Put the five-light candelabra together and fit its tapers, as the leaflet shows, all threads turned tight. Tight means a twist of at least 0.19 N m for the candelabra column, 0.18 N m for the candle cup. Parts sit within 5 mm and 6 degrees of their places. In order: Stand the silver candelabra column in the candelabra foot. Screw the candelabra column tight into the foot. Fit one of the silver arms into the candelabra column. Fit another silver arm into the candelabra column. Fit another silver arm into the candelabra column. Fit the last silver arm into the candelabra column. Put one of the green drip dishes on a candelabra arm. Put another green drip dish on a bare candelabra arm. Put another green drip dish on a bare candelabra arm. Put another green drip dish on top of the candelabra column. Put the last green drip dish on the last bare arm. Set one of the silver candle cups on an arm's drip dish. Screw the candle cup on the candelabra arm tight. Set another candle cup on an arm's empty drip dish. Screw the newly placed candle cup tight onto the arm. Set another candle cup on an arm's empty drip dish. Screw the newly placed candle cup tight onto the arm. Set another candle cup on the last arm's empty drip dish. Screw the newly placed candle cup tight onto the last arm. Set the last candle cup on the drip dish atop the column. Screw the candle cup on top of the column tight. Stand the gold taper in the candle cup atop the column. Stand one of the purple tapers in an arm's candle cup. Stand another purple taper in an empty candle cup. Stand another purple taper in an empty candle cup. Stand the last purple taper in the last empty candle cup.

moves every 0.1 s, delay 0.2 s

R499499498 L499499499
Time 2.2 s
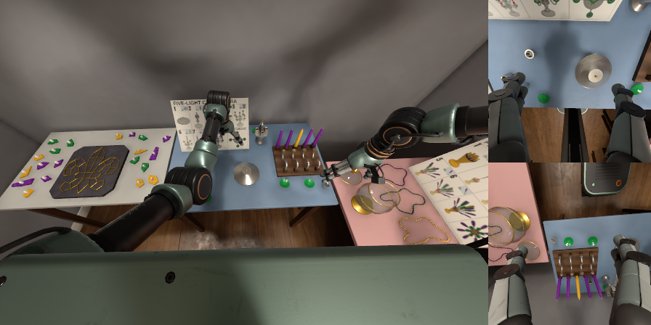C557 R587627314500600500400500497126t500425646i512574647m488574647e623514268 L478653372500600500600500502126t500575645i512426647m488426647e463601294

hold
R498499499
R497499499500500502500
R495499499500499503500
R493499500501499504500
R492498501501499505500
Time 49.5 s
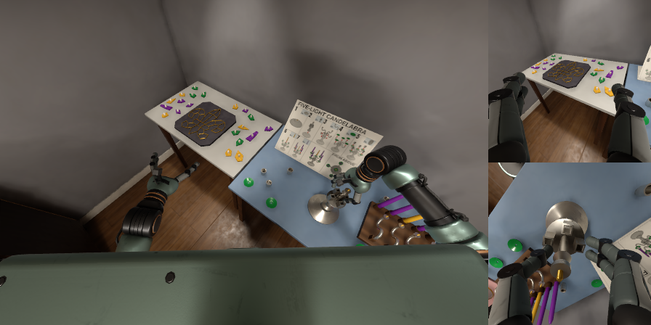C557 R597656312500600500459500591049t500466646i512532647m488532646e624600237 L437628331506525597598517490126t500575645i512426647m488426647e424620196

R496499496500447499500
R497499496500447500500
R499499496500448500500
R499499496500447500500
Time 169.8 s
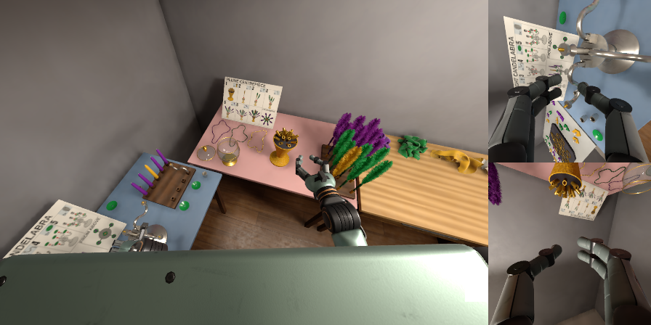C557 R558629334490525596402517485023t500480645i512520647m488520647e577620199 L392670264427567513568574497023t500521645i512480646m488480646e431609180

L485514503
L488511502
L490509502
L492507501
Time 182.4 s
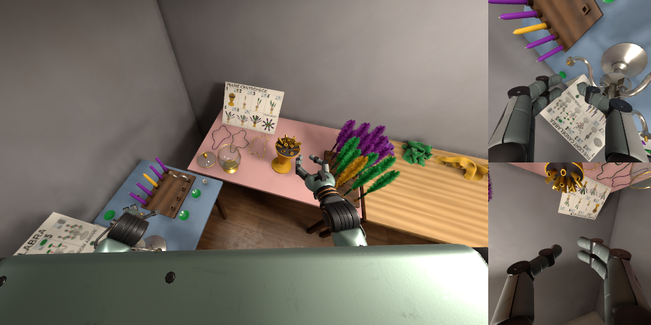C557 R558629335490525596402517485023t500480645i512520647m488520647e577620198 L394665289450581531533551421023t500521645i512480646m488480647e400608194

hold
hold
hold
hold
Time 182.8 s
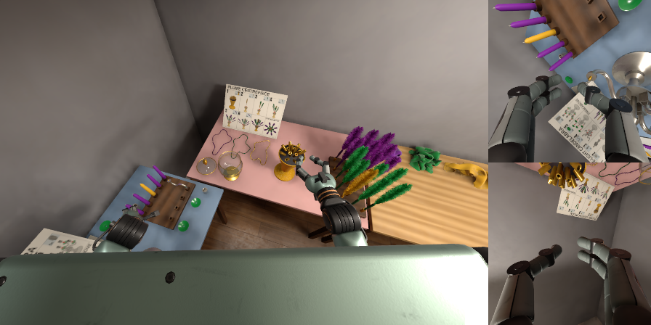C558 R558629332490526596402517485023t500480645i512520647m488520647e577619195 L394665285450581530534550420023t500521645i512480646m488480647e399606192

hold
hold
hold
hold
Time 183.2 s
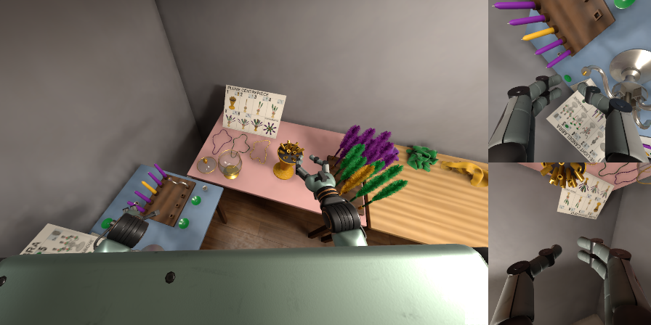C557 R558629334490525596402517485023t500480645i512520647m488520647e577620200 L394665288450581531534551421023t500521645i512480646m488480647e399607195

hold
hold
L502503506496513501500
L504509517491528503500
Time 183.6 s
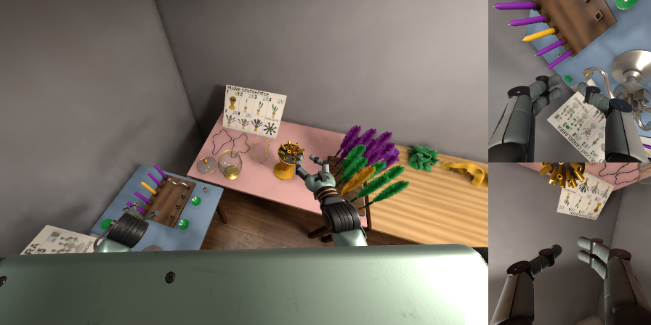C557 R558629334490525596402517485023t500480645i512520647m488520647e577620200 L394665288450581530534551421023t500521645i512480646m488480647e399607195

L508519533491539502500
L511527545495543500500
L513530550500543497500
L515531552503540495500
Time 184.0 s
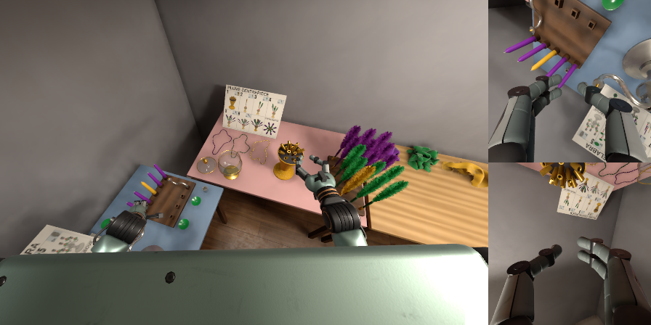C557 R558629334490525596402517485023t500480645i512520647m488520647e577620199 L397671297463583541496542409023t500521645i512480646m488480647e396607198

L514529550507531492500
L512527546509521489500
L510524540509512486500
L509522536508505484500
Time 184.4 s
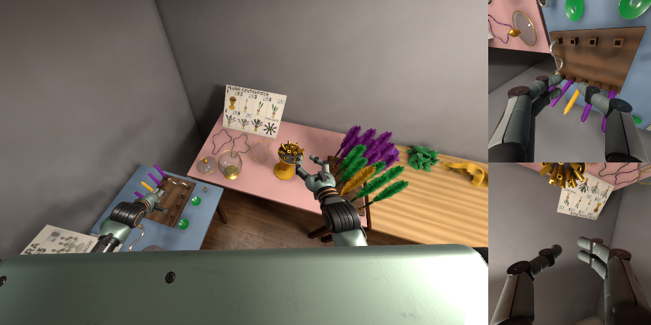C557 R558629334490525596402517485023t500480645i512520647m488520647e577620199 L403684319494582557457549425023t500521645i512480646m488480647e396613208

L509523530506500483500
L508523525504497483500
L505523517502495485500
L503520510500494487500
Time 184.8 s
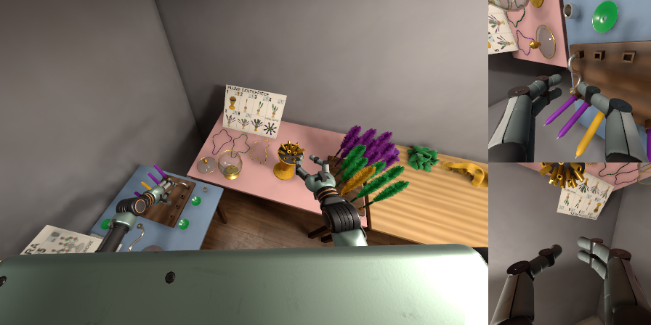C557 R558629334490525596402517485023t500480645i512520647m488520647e577620199 L407694333516575565465565433023t500521645i512480646m488480647e402621220

L502514504500496491500
L501508502500498495500
L501504500500499498500
L501501500500499499500
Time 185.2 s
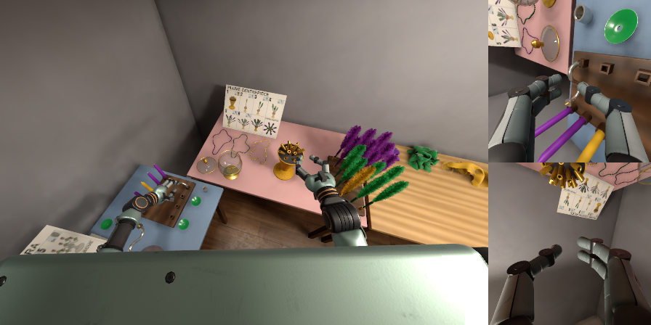C557 R558629334490525596402517485023t500480645i512520647m488520647e577620199 L408701337523571567481571432023t500521645i512480646m488480647e406624228

hold
hold
hold
L502508506
L504516512
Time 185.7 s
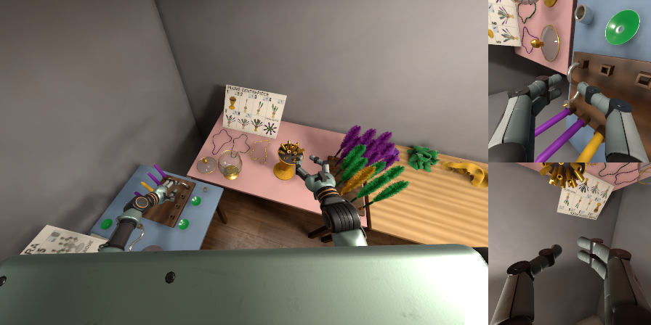C557 R558629334490525596402517485023t500480645i512520647m488520647e577620199 L408702338524570567483571432023t500521645i512480646m488480647e407624229

L506517515
L506514513499499500500
L505511511
L503508509
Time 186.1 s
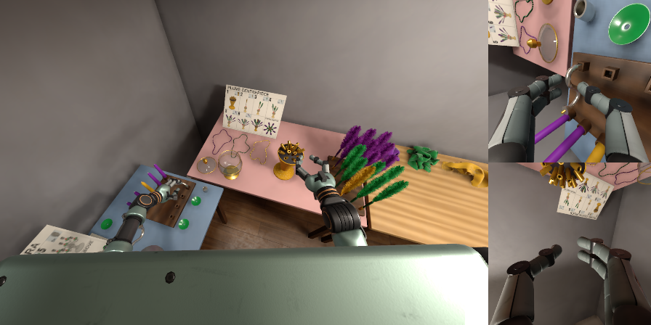C557 R558629334490525596402517485023t500480645i512520647m488520647e577620199 L410707342524570567483571432023t500521645i512480646m488480647e411626236

L502507507
L502506505
L502503503
L501501501
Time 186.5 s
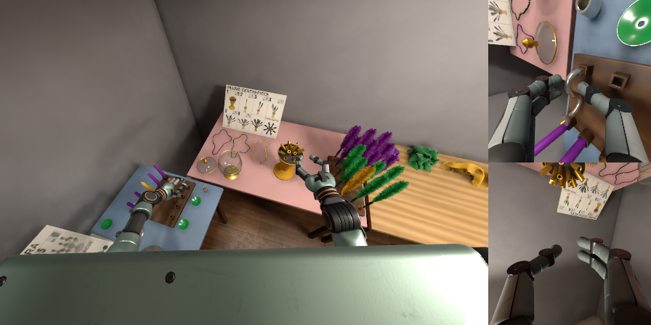C557 R558629334490525596402517485023t500480645i512520647m488520647e577620199 L411712347523571567483570431023t500521645i512480646m488480647e414627244

hold
hold
hold
hold
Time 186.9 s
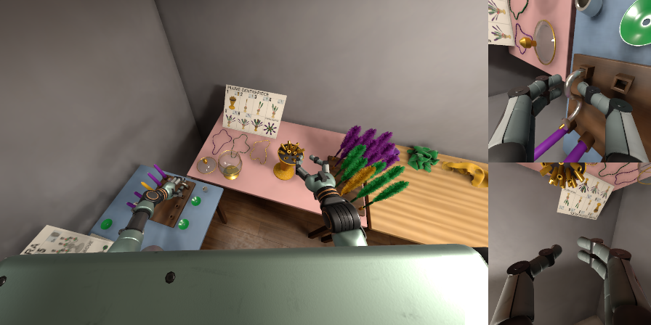C557 R558629334490525596402517485023t500480645i512520647m488520647e577620199 L411713347523571567483570431023t500521645i512480646m488480647e415627244

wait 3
Lt500496500i500505500m500505500
hold
L500498500t500496500m500505500
Lt500496500i500505500m500505500
Lt500496500i500505500m500505500
Lt500496500i500505500m500505500
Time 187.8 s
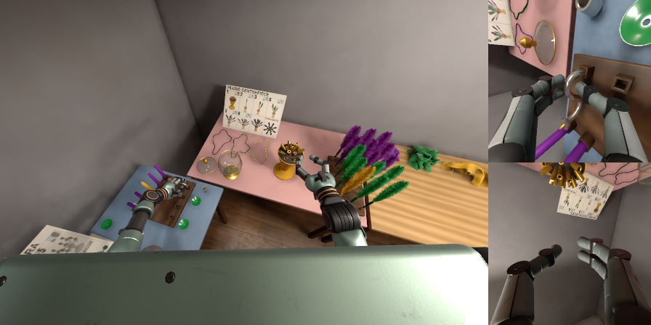C557 R558629334490525596402517485023t500480645i512520647m488520647e577620199 L411713347523571566483570431014t500517645i512485646m488485647e415627244

Lt500496500i500505500m500501500
Lt500496500i500505500
Lt500496498i500503498m500505498
Lt500488494i500510495m500513495
Lt500480489i500517491m500520491
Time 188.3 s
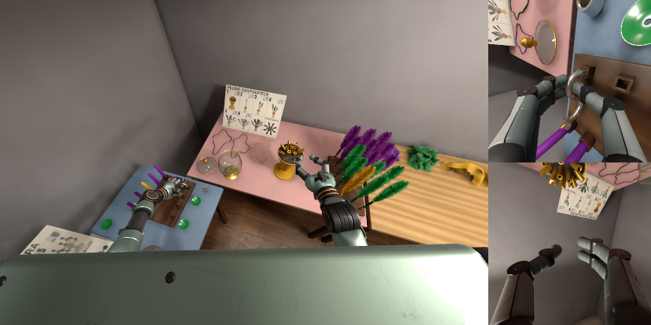C557 R558629334490525596402517485023t500480645i512520647m488520647e577620199 L411713348523571567483570431007t500512646i512490647m488487647e415627244

Lt500478488i500518492m500520491
Li500517492
hold
hold
L500492499
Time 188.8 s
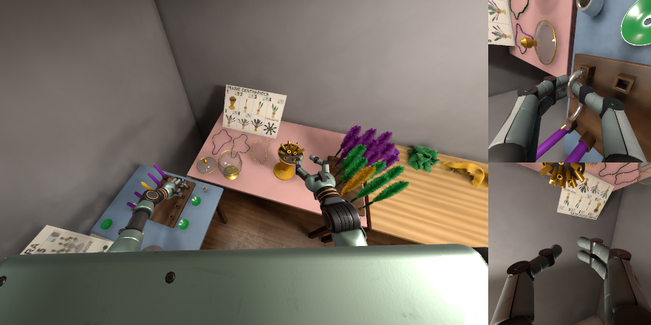C557 R558629334490525596402517485023t500480645i512520647m488520647e577620199 L411713348523571567483570431003t500511644i512492646m488490646e415627244

L500484499
L500476499
L500472498501501501500
L499464499503507505500
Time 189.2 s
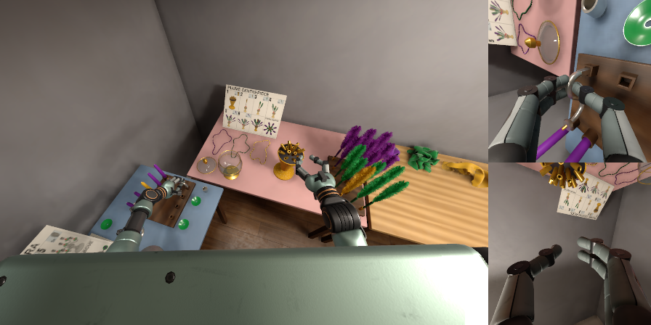C557 R558629333490525596402517485023t500480645i512520647m488520647e577620199 L411708347523571566483570431003t500511645i512492646m488490646e413627241

L496455500505514510500
L488446501505518510500
L480440502505519508500
L475436503505518504500
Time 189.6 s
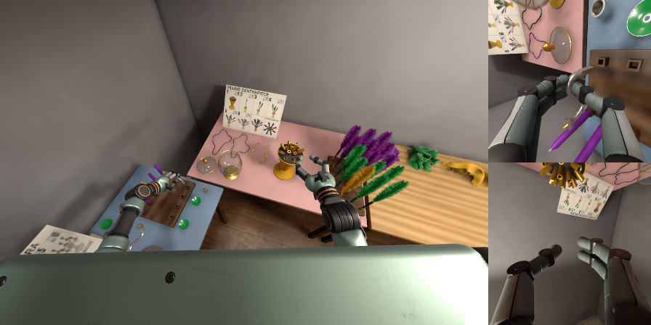C557 R558629334490525596402517485023t500480645i512520647m488520647e577620199 L410693348525570566468571437003t500511645i512492646m488491646e408625236

L475441503505516501500
L477449503504512499500
L483464502502508498500
L489484501500503496500
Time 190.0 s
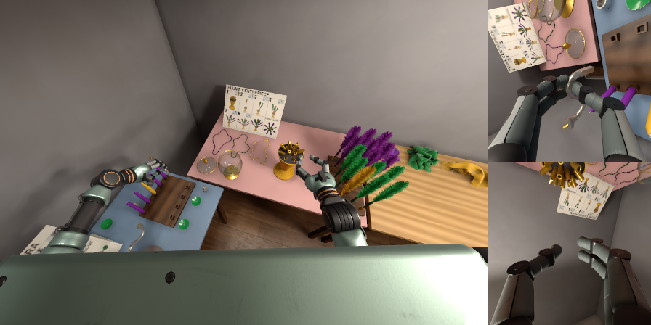C557 R558629334490525596403517485023t500480645i512520647m488520647e577620199 L400668349537568563450572452003t500511645i512492646m488491646e389613234

L493500501499500495500
L497505500499499496500
hold
hold
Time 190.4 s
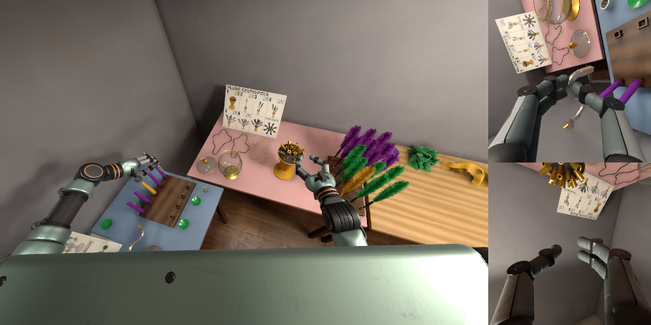C557 R558629334490525596402517485023t500480645i512520647m488520647e577620199 L396663350544565561453575454003t500511645i512492646m488491646e383608237

hold
B499500503
B496498513
B492495528
B488492542
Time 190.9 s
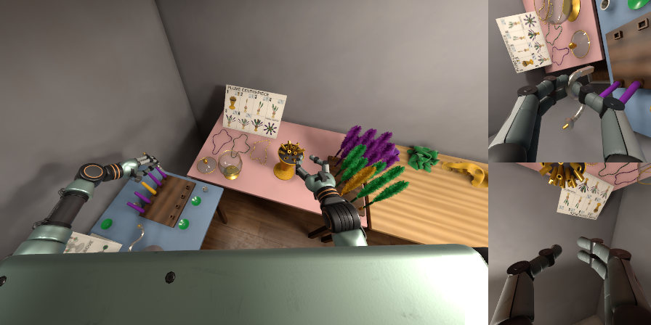C557 R558629333490525596402517485023t500480645i512520647m488520647e577620199 L396663349544565561453575453003t500511645i512492646m488491646e383608235

B484490554
B481489563
B480488570
B479487574
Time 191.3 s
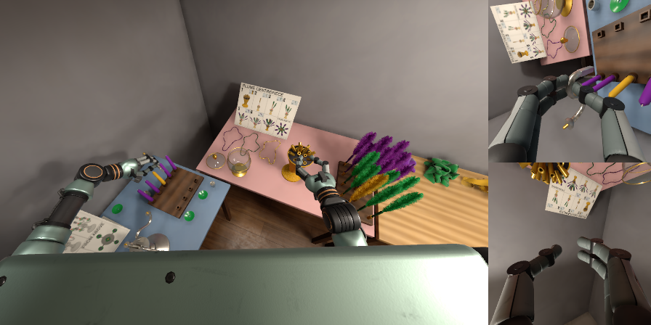C557 R558629333490525596402517485023t500480645i512520647m488520647e577619198 L396663349544566561453575453003t500511645i512492646m488491646e383607236

B478486577
B479487572
B481488568
B483489558
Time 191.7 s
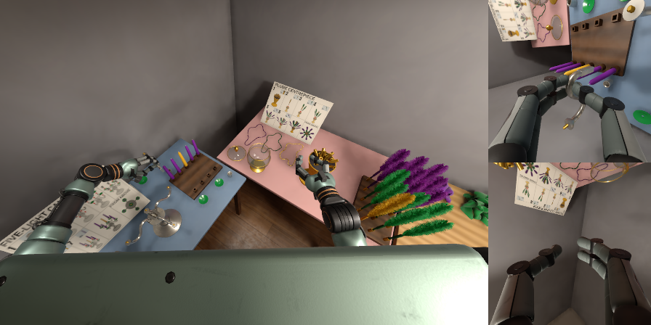C557 R558629334490525596403517486023t500480645i512520647m488520647e577620199 L396663350544565561453575453003t500511645i512492646m488491646e383608237

B486491549
B490494534
B495497519
hold
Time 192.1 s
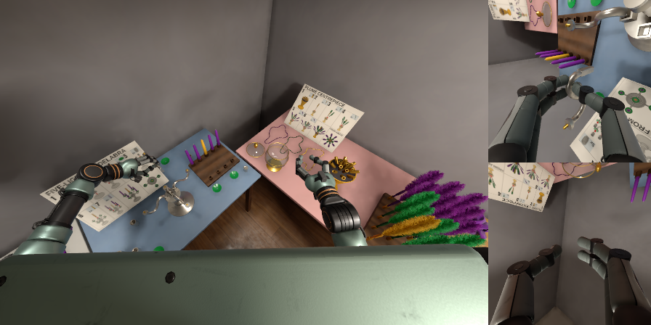C557 R558629334490525596402517486023t500480645i512520647m488520647e577620200 L395663350544565562453575454003t500511645i512492646m488491646e383608237

hold
hold
hold
hold
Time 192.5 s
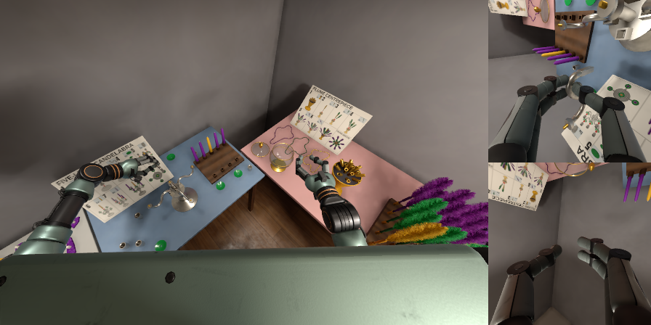C557 R558629334490525596402517486023t500480645i512520647m488520647e577620199 L395663350544565562453575453003t500511645i512492646m488491646e383608237

hold
L506503491
L511508484
L515512477499499499500
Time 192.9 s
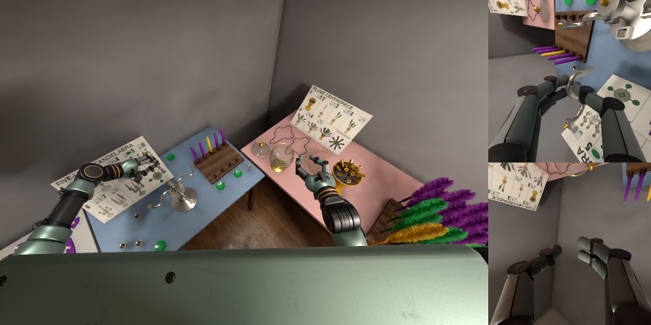C557 R558629334490525596402517485023t500480645i512520647m488520647e577620199 L396663350544565561453575453003t500511645i512492646m488491646e383608237

L516513475
L513513480499498498500
L508511487499498497500
L505508493499499498500
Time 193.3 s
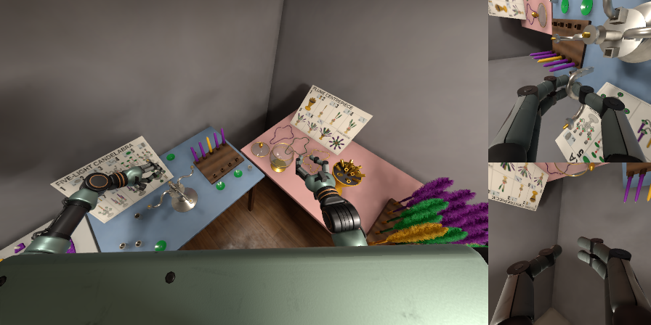C557 R558629334490525596402517485023t500480645i512520647m488520647e577620199 L402669340544566561455575452003t500511645i512492646m488491646e383608228

L503505496499499499500
L502502498
hold
L501499499
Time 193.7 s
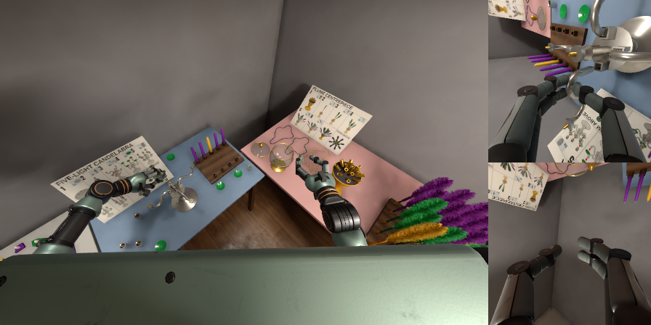C557 R558629334490525596402517485023t500480645i512520647m488520647e577620199 L403672338544565561458576450003t500511645i512492646m488491646e385609227

hold
hold
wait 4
L501502499499500501500
L501504499498501503500
